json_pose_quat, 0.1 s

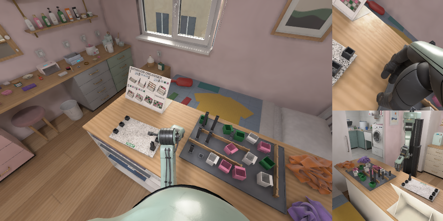R 507 133 137, -1 0 -100, 99 -10 -1, 30, tips 19 31 148, 31 81 149, 8 81 149, -13 48 79. Base. Camera 105 28 844, 64 24 -73, 35 -94 0
{"arm": {"position": [0.507, 0.133, 0.137], "rotation": [0.004, -0.742, -0.670, 0.005], "gripper": 0.030, "thumb": [0.019, 0.031, 0.148], "index": [0.031, 0.081, 0.149], "middle": [0.008, 0.081, 0.149], "ring": [-0.013, 0.048, 0.079]}, "base": [0.000, 0.000, 0.000]}

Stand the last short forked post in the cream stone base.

{"arm": {"position": [0.521, 0.084, 0.137], "rotation": [0.002, -0.754, -0.657, 0.006], "gripper": 0.031, "thumb": [0.020, 0.031, 0.149], "ring": [-0.013, 0.049, 0.079]}}
